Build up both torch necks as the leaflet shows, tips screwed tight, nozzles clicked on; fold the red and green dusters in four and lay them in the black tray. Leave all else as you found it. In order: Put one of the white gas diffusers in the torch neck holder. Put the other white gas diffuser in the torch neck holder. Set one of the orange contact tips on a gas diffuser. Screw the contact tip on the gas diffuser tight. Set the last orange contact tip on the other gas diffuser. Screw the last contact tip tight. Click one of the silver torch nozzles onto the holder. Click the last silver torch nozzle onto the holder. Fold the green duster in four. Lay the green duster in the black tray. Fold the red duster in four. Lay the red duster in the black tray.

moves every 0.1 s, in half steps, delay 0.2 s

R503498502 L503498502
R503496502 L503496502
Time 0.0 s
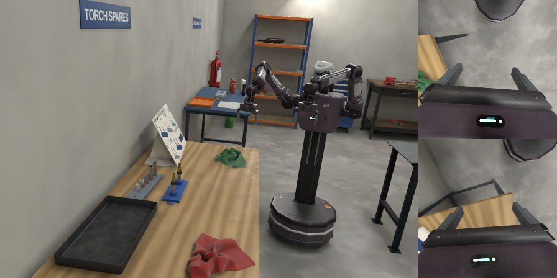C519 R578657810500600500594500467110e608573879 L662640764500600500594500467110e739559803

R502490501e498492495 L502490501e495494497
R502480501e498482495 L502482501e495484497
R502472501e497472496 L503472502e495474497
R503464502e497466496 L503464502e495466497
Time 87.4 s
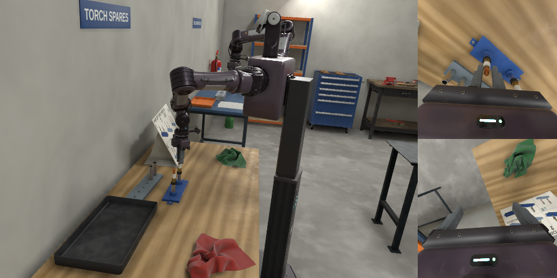C519 R548588796500600500460500408110e615504762 L478665639500600500546500411019e481555577

L501498498500396500500
L501498498500394500500
L501500498500394500500
L502500500500396502500e501512496
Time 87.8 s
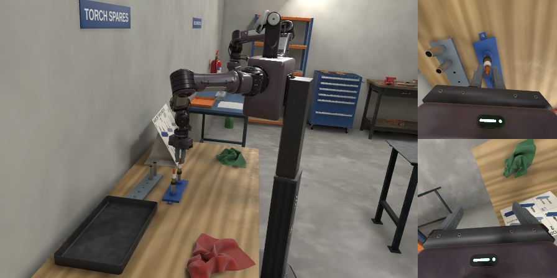C519 R548588796500600500460500408110e615504762 L477665639500600500593500462019e482558575

L501500498500394502500
L502498500500394500500
L501500498500396500500e500508500
L501500498500396500500
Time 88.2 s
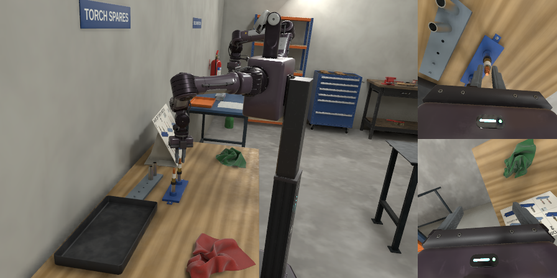C519 R548588796500600500460500408110e615504762 L478665639500600500587500550019e483562574

L502498500502394500500
L501498498500394502500
L501500498500396500500e500508502
L501500498500396500500
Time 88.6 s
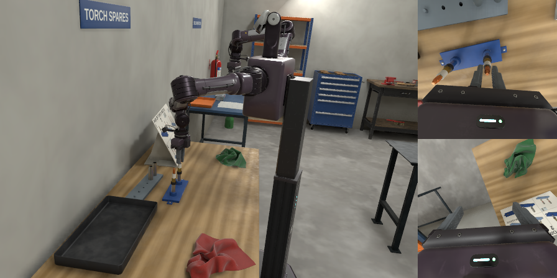C519 R548588796500600500460500408110e615504762 L478665639500600500524500597019e484564572

L501500498500394500500
L502500500500394500500
L502498500500394500500
L501498498500394500500e500506502
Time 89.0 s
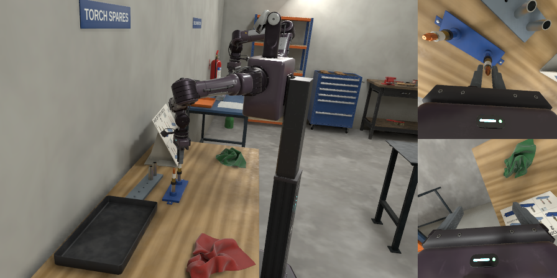C519 R548588796500600500460500408110e615504762 L478665639500600500456500590019e484565572

L501500498500394500500
L500500498500396502500
L501498498500396500500
L502498500500396500500e499504502
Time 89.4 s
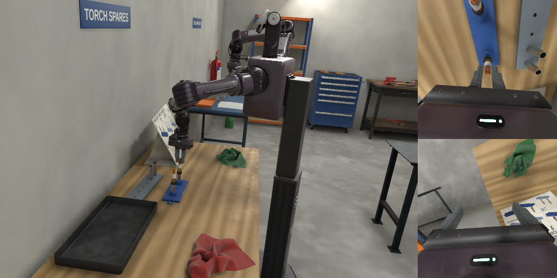C519 R548588796500600500460500408110e615504762 L478665639500600500405500530019e485567571

L502500500500394500500
L502500500500394500500
L501500498500396500500
L501498498500396500500
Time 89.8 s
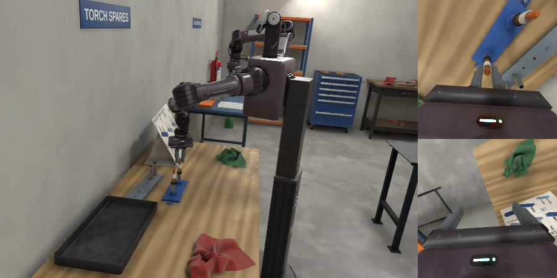C519 R548588796500600500460500408110e615504762 L477665639500600500412500453019e485569571

L501498498502402501500e502502500
L501500498502440501500
L502498500500480500500
hold
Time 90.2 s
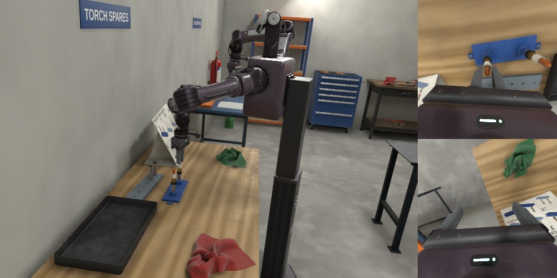C519 R548588796500600500460500408110e615504762 L478665639500600500470500404019e486571570

L500498500500500500481
hold
hold
hold
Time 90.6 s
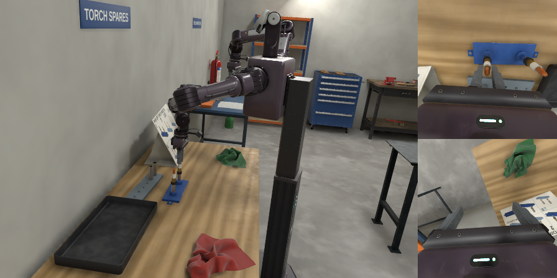C519 R548588796500600500460500408110e615504762 L477665639500600500479500402019e486571570

hold
hold
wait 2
L503500497500544500500
L503500497500588500500
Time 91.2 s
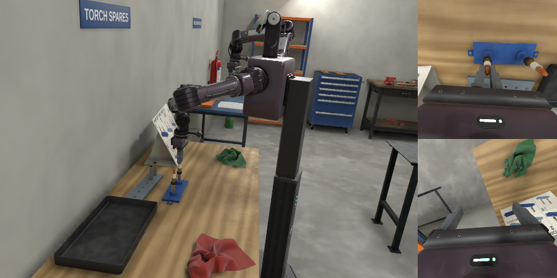C519 R548588796500600500460500408110e615504762 L477665639500600500479500402011e486571570

L503500497500604500500
L503500497500606500500
L503500497500606500500e494488508
L503500497500606500500
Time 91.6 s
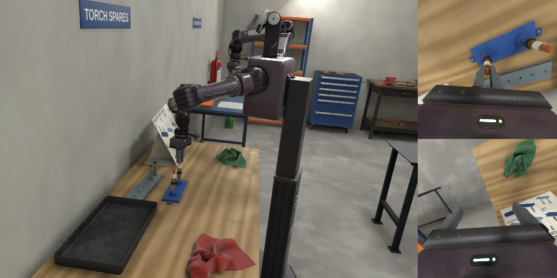C519 R548588796500600500460500408110e615504762 L477665639500600500426500433011e486570570

L503500497500606500500
L503500497500604500500
L503500497500604500500
L503500497498606500500e492488510
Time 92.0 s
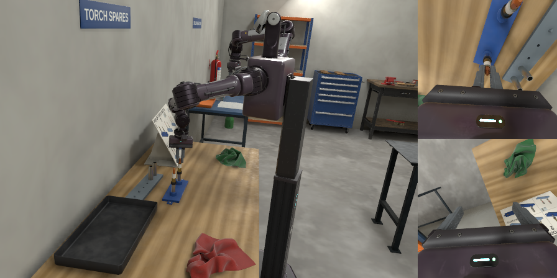C519 R548588796500600500460500408110e615504762 L477665639500600500400500497011e485568571

L503500497498606500500
L503500497500606500500
L503500497500606500500
L503500497498606500500e492488510
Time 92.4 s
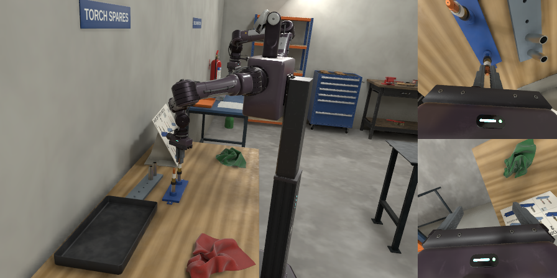C519 R548588796500600500460500408110e615504762 L477665639500600500428500570011e485566572

L503500497500604500500
L503500497500604500500
L503500497500606500500
L503500497500606500500e494486510
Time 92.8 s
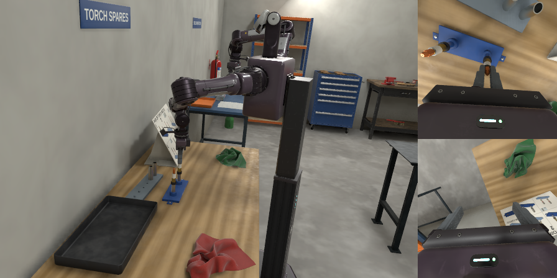C519 R548588796500600500460500408110e615504762 L477665639500600500500500600011e484564572

L503500497500606500500
L503500497498606500500
L503500497498604500500
L503500497500604500500e494484510
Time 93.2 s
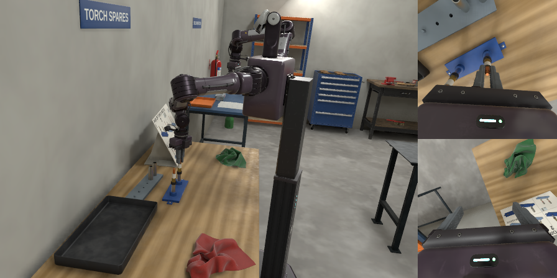C519 R548588796500600500460500408110e615504762 L477665639500600500572500569011e483562573

L503500497500606500500
L503500497498606500500
L503500497500606500500
L503500497500606500500
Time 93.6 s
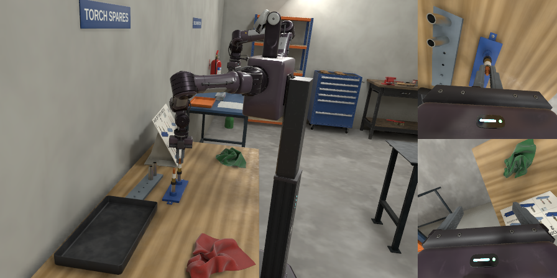C519 R548588796500600500460500408110e615504762 L477665639500600500600500496011e482559575

L503500497498606500500e492484516
L503500497498598500510
L503500497500560500508
L503500497500522500500
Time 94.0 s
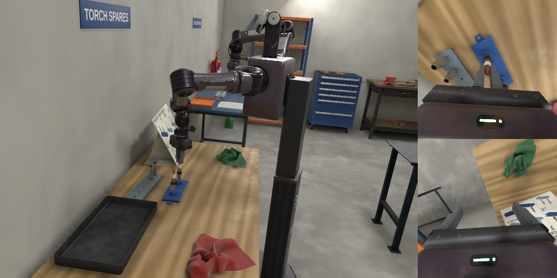C519 R548588796500600500460500408110e615504762 L477665639500600500566500425011e482556576

hold
hold
L500498500
L500498500500492500500
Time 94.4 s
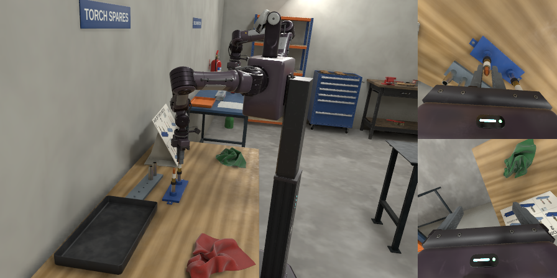C519 R548588796500600500460500408110e615504762 L478665639500600500543500410019e481555577

L500498498500454500500
L501500498500414500500
L501500498500398500500
L501498498500396500500e501512496
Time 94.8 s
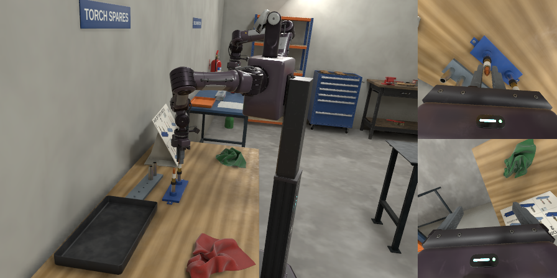C519 R548588796500600500460500408110e615504762 L478665639500600500556500417019e481556577

L501498498500394500500
L502500500500394502500
L500500500500396502500e501510496
L501498498500396500500
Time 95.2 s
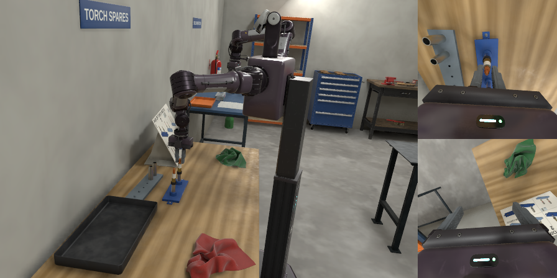C519 R548588796500600500460500408110e615504762 L478665639500600500600500492019e482560575

L501498498500394500500
L501500498500394502500
L501500498500394502500e501510498
L502500500502396500500
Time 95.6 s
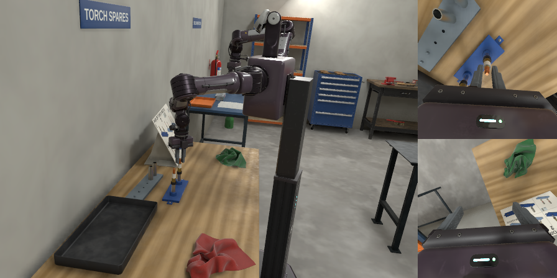C519 R548588796500600500460500408110e615504762 L478665639500600500581500558019e483562574

L502498500502396500500
L501498498500394500500e500508502
L501500498500394500500
L500500498500394500500
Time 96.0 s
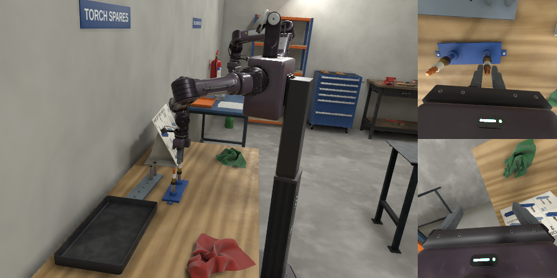C519 R548588796500600500460500408110e615504762 L478665639500600500515500599019e484564572

L501500498500394500500
L501500498500396500500e500508502
L501498498500396500500
L502498500500394500500
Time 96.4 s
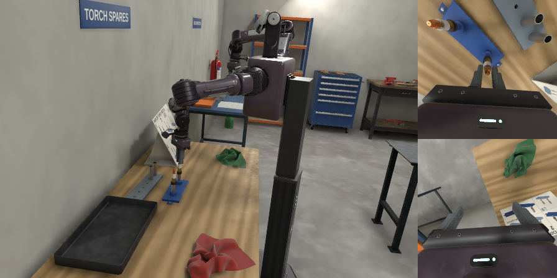C519 R548588796500600500460500408110e615504762 L478665639500600500431500573019e485567572

L502500500500394500500
L502500500500396500500e500506500
L501498498500396500500
L501498498500394500500
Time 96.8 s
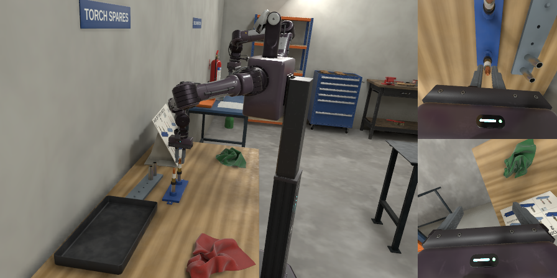C519 R548588796500600500460500408110e615504762 L478665639500600500401500511019e485569571

L502500500500394500500
L502500500500396500500e500506500
L501498498500396502500
L501498498500402502500
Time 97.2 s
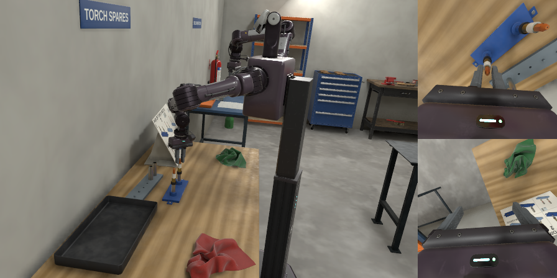C519 R548588796500600500460500408110e615504762 L478665639500600500430500429019e486571571

L502500500502438500500
hold
hold
L501498498500500500481
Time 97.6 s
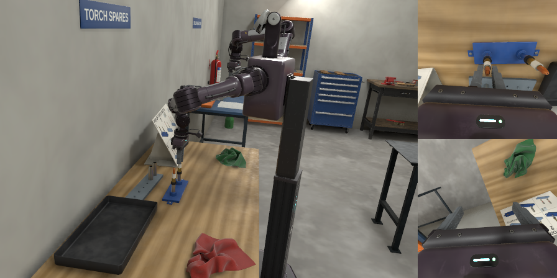C519 R548588796500600500460500408110e615504762 L477665639500600500478500402019e487572570

hold
hold
hold
hold
hold
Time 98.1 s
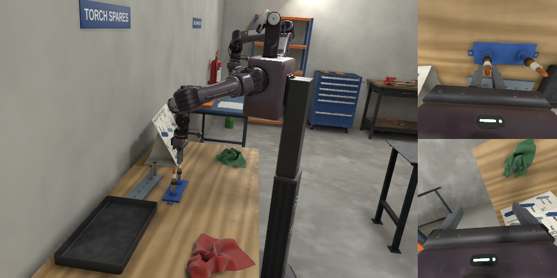C519 R548588796500600500460500408110e615504762 L477665639500600500480500402019e487572570

hold
hold
L501500498500544500500
L501500498500590500500e494490508
L501500498500604500500
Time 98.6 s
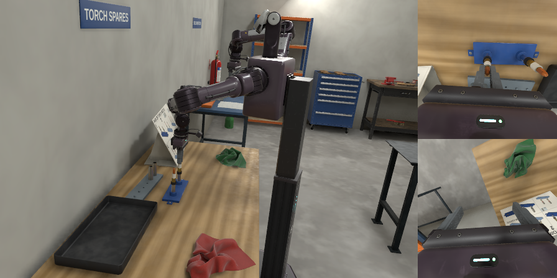C519 R548588796500600500460500408110e615504762 L477665639500600500475500403011e487572570

L501500498500606500500
L501500498500606500500
L501500498500604500500e494488508
L502500500500604500500
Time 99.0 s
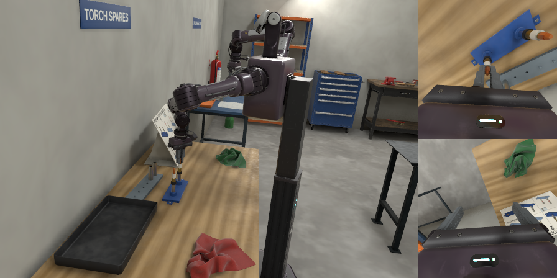C519 R548588796500600500460500408110e615504762 L477665639500600500419500441011e486570570

L502500500500606500500
L504500499500606500500
L504500499500606500500e494490508
L504500499500606500500
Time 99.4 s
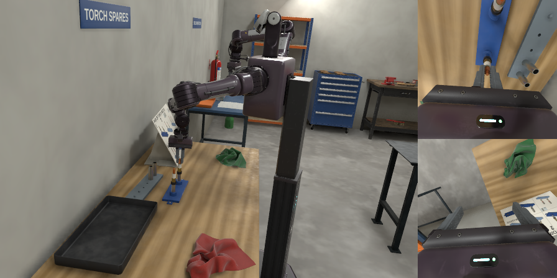C519 R548588796500600500460500408110e615504762 L477665639500600500404500527011e485568571

L503500497500606500500
L503500497500604500500
L503500497500606500500e494486508
L503500497500606500500
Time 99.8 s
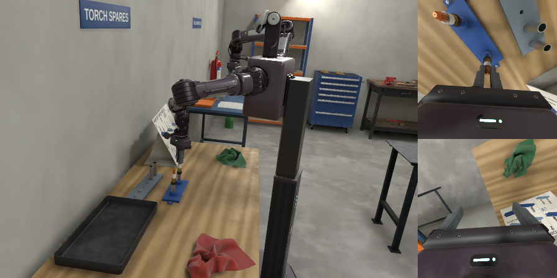C519 R548588796500600500460500408110e615504762 L477665639500600500444500583011e484566572

L503500497500606500500
L503500497500604500500
L503500497500604500500
L503500497500606500500e494488510
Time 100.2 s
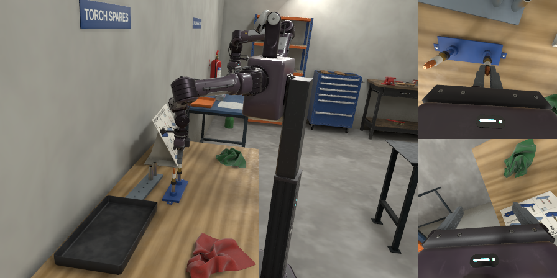C519 R548588796500600500460500408110e615504762 L477665639500600500521500598011e484564573

L503500497500606500500
L503500497500606500500
L503500497500604500500e494484508
L503500497500604500500
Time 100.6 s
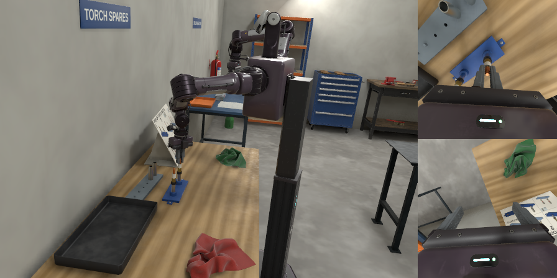C519 R548588796500600500460500408110e615504762 L477665639500600500585500553011e483561574

L503500497500606500500
L503500497500606500500
L503500497500606500500
L503500497500606500500e493480514
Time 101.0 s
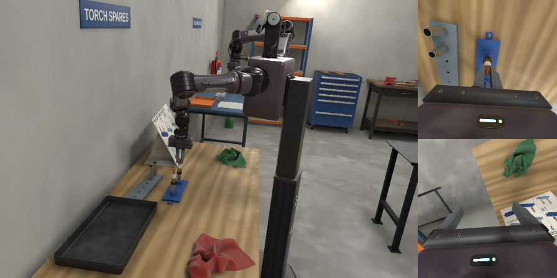C519 R548588797500600500460500408110e615504762 L477665639500600500597500476011e482558575

L501500498500598500510
L501500498500560500508
L501500498500520500500
hold
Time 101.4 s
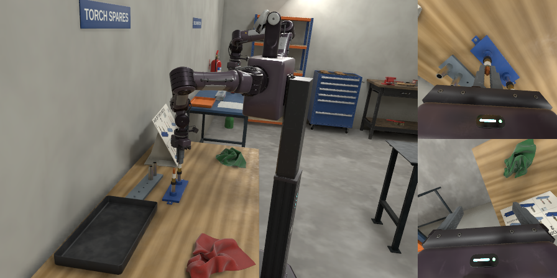C519 R548588796500600500460500408110e615504762 L477665639500600500547500412011e481555577

L501498498500492500500
L502498500500456500500
L502498500500416500500
L501500498500398500500
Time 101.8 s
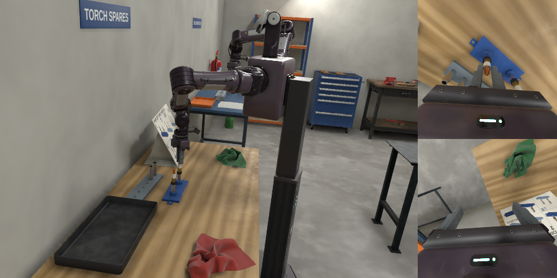C519 R548588796500600500460500408110e615504762 L478665639500600500546500411019e481555577

L500500498500394502500
L500498498500394502500
L501498498500394500500e501510496
L501500498502394500500
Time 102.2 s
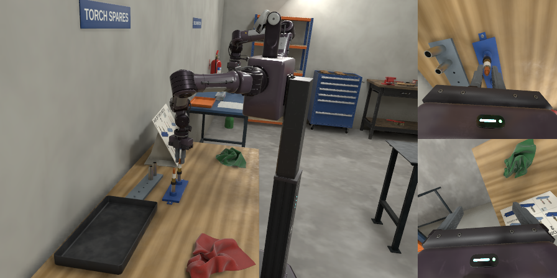C519 R548588796500600500460500408110e615504762 L478665639500600500596500472019e482559575

L501500498500396500500
L501498498500396500500e501508498
L502500500500394502500
L502500500500394502500
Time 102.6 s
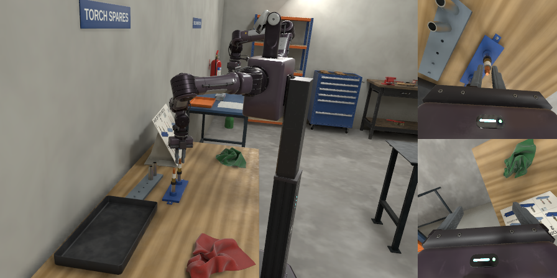C519 R548588796500600500460500408110e615504762 L478665639500600500591500541019e483561574

L501500498500396500500
L501498498500396500500e500510502
L501498498500394500500
L502498500502394500500
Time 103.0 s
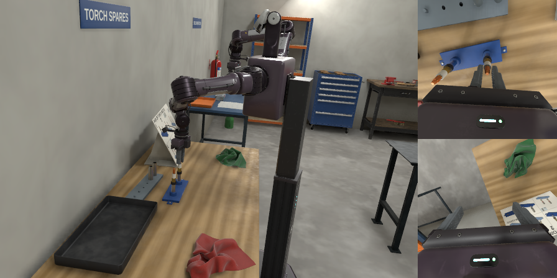C519 R548588796500600500460500408110e615504762 L478665639500600500525500597019e484564573

L501500498500394500500e500508502
L501500498500396500500
L500500500500396500500
L501500498500394500500
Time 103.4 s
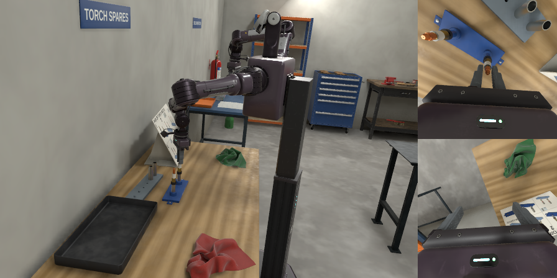C519 R548588796500600500460500408110e615504762 L478665639500600500456500590019e484566572

L501498498500394500500e500506502
L502498500500396500500
L502498500500396502500
L503500497500394500500
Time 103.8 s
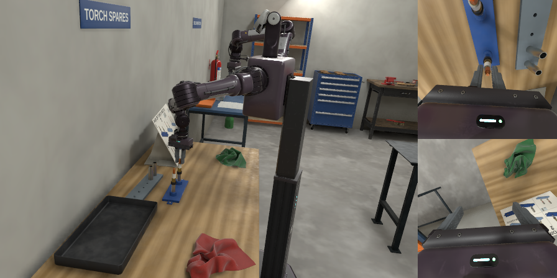C519 R548588796500600500460500408110e615504762 L477665639500600500405500531019e485568571

L501500498500394500500
L500500500500394500500e500508500
L502500500500396500500
L502498500500396500500
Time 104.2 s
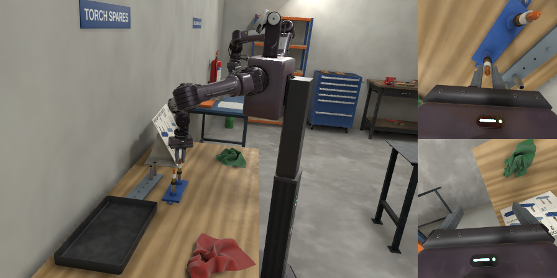C519 R548588796500600500460500408110e615504762 L477665639500600500412500453019e486570571

L501498498500402500500e501506498
L501498498502438501500
hold
L501500498500498500500
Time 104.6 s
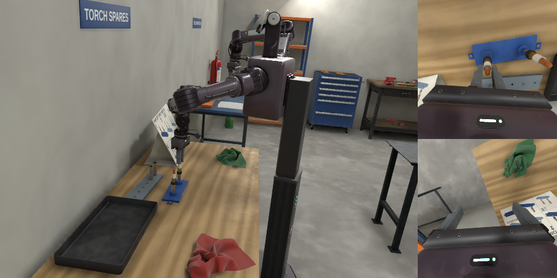C519 R548588796500600500460500408110e615504762 L477665639500600499470499404019e486572570

L501500498500500500481
L502500500
hold
hold
hold
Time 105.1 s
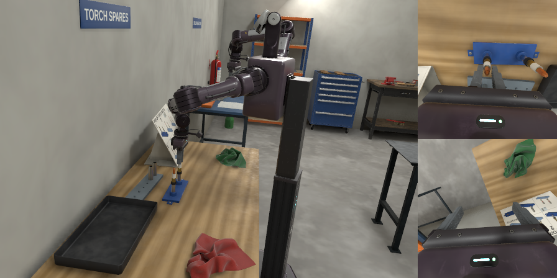C519 R548588796500600500460500408110e615504762 L478665639500600500480500402019e487572570

hold
hold
hold
L501498498500544500500
L501498498500588500500e494488508
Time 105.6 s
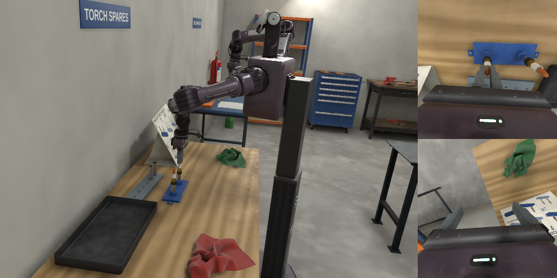C519 R548588796500600500460500408110e615504762 L477665639499600500480500402011e487572570

L501498498500602500500
L501498498498604500500
L502498500498604500500
L502498500500604500500
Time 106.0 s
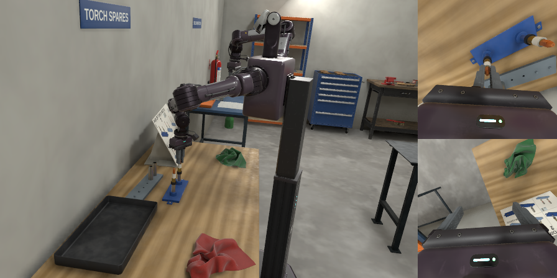C519 R548588796500600500460500408110e615504762 L477665639500600500420500440011e486570570

L502498500500604500500e494488508
L502498500500604500500
L502498500500604500500
L504498499500604500500
